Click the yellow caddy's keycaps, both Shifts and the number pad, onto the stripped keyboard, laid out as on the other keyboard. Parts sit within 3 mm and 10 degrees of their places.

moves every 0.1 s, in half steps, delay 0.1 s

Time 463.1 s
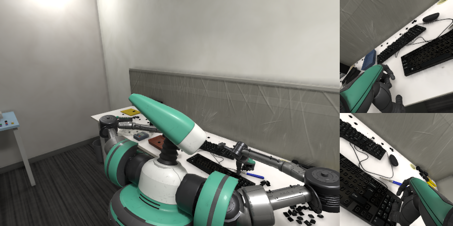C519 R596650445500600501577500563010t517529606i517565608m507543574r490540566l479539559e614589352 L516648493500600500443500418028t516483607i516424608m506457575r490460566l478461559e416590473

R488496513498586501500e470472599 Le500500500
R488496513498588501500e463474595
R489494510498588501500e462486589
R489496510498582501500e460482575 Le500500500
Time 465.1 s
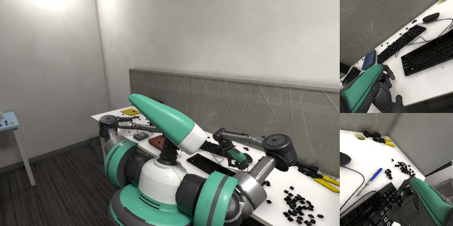C519 R592648450501600500590500455010t517529606i517565608m507543574r490540566l479539559e600579385 L515648493500600500443500418028t516483607i516424608m506457575r490460566l478461559e416590473

B502513499
B503519499
B504525498
B505530498
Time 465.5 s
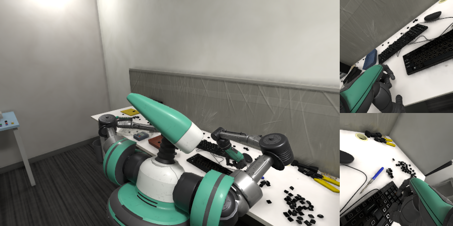C519 R589648453500600500589500455010t517529606i517565608m507543574r490540566l479539559e596579388 L512648496500600500443500418028t516483607i516424608m506457575r490460566l478461559e412590476

B506536498
B507541498
B508546497
B508551496
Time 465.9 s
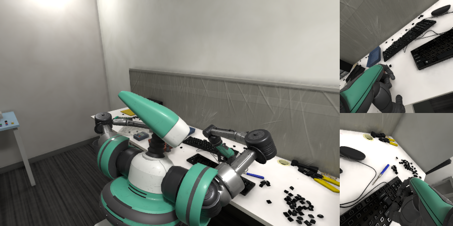C519 R579648462500600500589500455010t517529606i517565608m507543574r490540566l479539559e586579398 L503648506500600500442500418028t516483607i516424608m506457575r490460566l478461559e403590487

B509555496
B509559496
B510563496
B511566496
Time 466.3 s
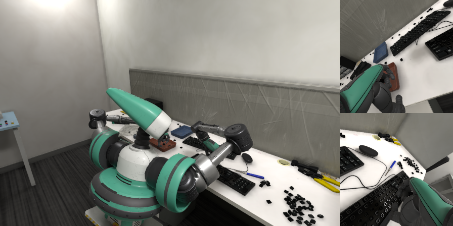C519 R564648478500600500589500454010t517529606i517565608m507543574r490540566l479539559e570579413 L487648522500600500441500419028t516483607i516424608m506457575r490460566l478461559e387590504

B512568496
B512571496
B512573495
B512574495
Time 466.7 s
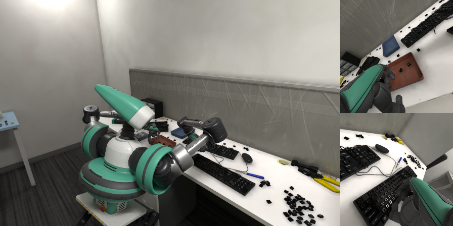C519 R544648497500600500588500453010t517529606i517565608m507543574r490540566l479539559e549579432 L469648542500600500440500420028t516483607i516424608m506457575r490460566l478461559e368590526

B512574496
B512575496
B512575495
B512574495
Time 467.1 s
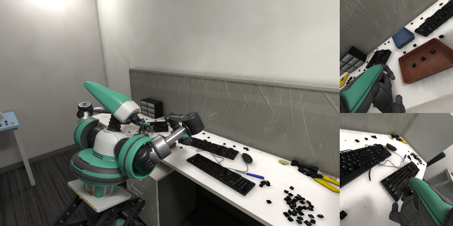C519 R523648519501600500587500451010t517529606i517565608m507543574r490540566l479539559e527579453 L448648565500600500439500421028t516483607i516424608m506457575r490460566l478461559e347590549

B512573495
B512571496
B511569496
B511566496
